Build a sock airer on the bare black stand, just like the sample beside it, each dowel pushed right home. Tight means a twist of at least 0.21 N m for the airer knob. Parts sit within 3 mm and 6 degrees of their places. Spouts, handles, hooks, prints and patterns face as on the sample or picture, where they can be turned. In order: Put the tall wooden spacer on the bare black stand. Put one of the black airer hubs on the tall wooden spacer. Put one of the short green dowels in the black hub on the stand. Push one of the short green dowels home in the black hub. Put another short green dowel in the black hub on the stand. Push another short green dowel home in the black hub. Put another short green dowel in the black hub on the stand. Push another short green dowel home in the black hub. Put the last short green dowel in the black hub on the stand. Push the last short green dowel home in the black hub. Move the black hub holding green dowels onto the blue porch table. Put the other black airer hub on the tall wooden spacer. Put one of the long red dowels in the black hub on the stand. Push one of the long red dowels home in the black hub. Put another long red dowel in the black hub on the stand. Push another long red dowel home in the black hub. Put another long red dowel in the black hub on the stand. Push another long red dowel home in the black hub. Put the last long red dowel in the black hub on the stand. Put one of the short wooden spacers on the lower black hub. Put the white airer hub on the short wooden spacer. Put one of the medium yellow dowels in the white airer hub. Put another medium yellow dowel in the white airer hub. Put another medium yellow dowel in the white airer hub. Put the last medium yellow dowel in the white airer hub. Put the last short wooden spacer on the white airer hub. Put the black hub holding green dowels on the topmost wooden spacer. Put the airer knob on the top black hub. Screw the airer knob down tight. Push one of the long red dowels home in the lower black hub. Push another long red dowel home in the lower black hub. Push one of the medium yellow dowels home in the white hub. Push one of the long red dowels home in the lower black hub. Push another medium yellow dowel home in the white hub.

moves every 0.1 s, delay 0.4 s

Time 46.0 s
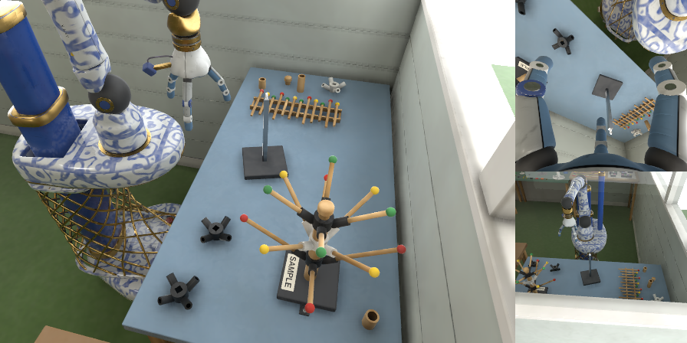C545 R463622429501600500507500600142t500418647i571541647m429541647e387555458

hold
B501503500
B503511500
B505523500
B508534500
B511543500
B513549500
B513554500
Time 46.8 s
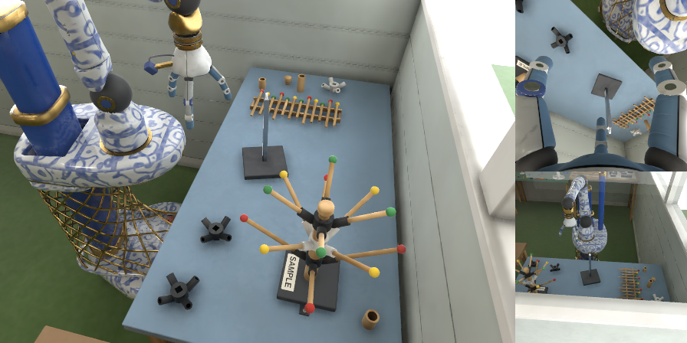C545 R464622431501600500507499600142t500418647i571541647m429541647e387555460

B514557500
B514557500
B514556500
B513551500
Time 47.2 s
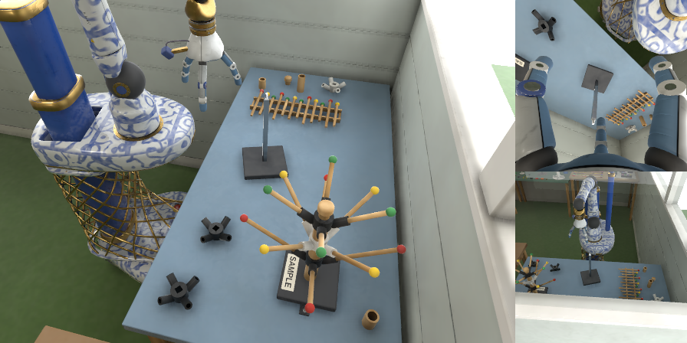C545 R470622450501600500507500600142t500418647i571541647m429541647e393555477

B511545500
B508535501
B506526500
B504515500
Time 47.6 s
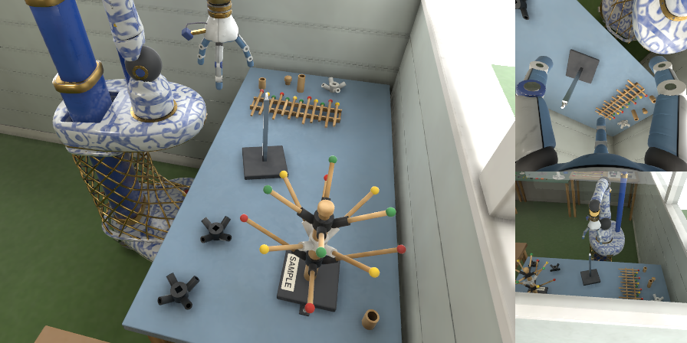C545 R477622474501600500507500600142t500418647i571541647m429541647e401555501

hold
hold
hold
hold
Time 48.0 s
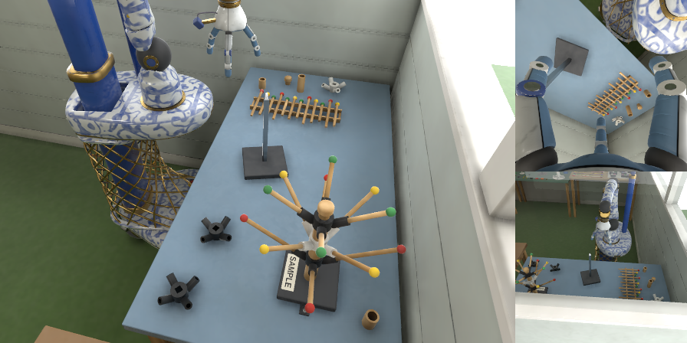C545 R482622488501600500507500600142t500418647i571541647m429541647e406555516

hold
hold
R503502503501500500500t500502500i498499500m502499500
R506505507502501499500t500508500i493496500m507496500
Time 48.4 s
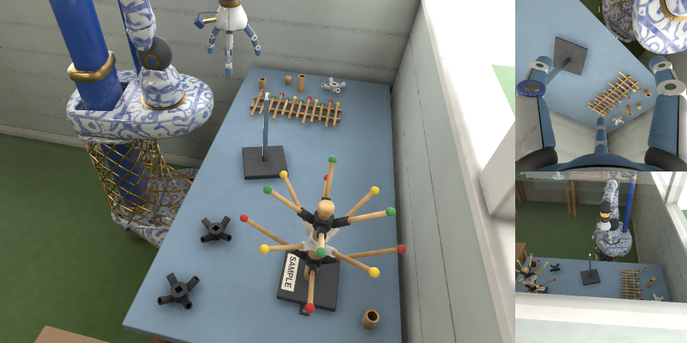C545 R482622488501600500507500600142t500418647i571541647m429541647e406555518

R512510514503502499500t500512500i490494500m510494500
R518514521504502499500t500511500i491495500m509495500
R525519527506503498500t500508500i491495500m509495500
R530524534508504497500t500506500i491495500m509495500
R533526537508504497500t500505500i491495500m509495500
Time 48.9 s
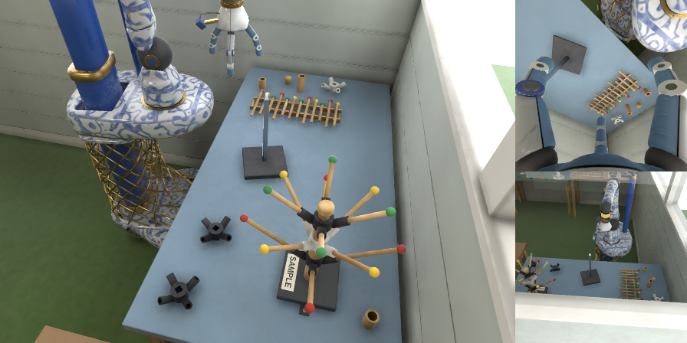C545 R483623490501600502508498600140t500422647i568539647m432539647e407554518

R535527539509504497500t500506500i491495500m509495500
R535528540509505497500t500507500i491495500m509495500
R534527540509505497500t500507500i491494500m509495500
R534527540509504497500t500508500i490494500m510494500
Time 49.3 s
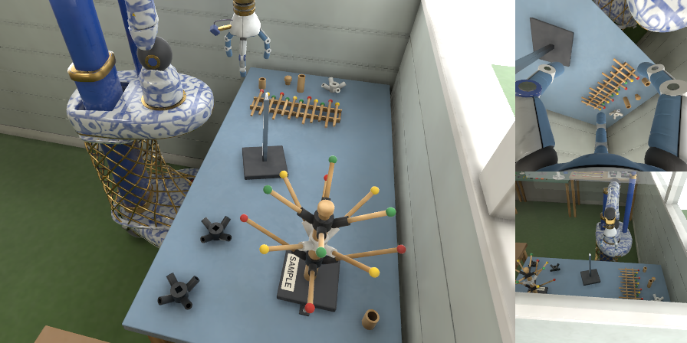C545 R492630499503600508511491599116t500433647i557533647m443533647e415554518

R536528540510504497500t500508500i490494500m510494500
R536528540510504498500t500508500i496498500m504498500
R534528539509504498500t500508500i495497500m505497500
R534529540509505497500t500510500
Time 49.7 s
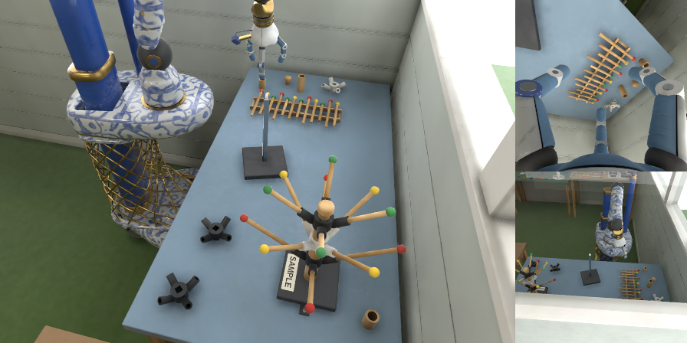C545 R508643519507597522518477596091t500443647i544526647m455526647e429555520

R533529540509505497500t500504499i493496498m507496498
R532529539509504498500t500514496i480489493m520488493
R530530537508503498500t500502500i499500500m501499500
R525528531506502498500t500500501i506504502m494504502
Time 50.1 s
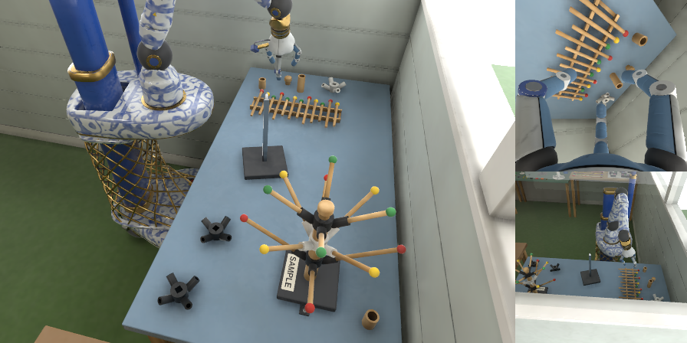C545 R524655536511593534523465591072t500453647i536521647m463521647e445559524

R518524524505502498500m490506503
R510517515
R505511509i502501500m498501500
R502505504
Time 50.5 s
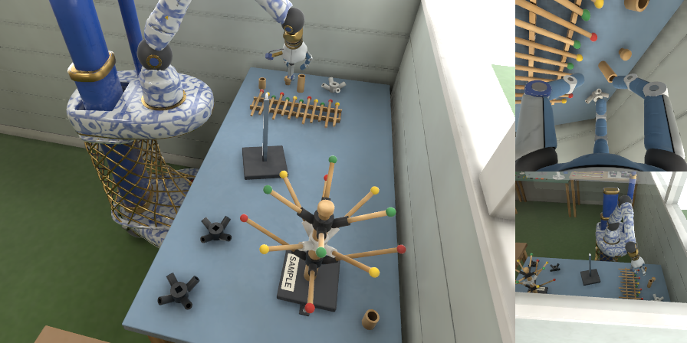C545 R537668553514589544527454584044t500464645i523514644m477513644e461567527

hold
hold
hold
hold
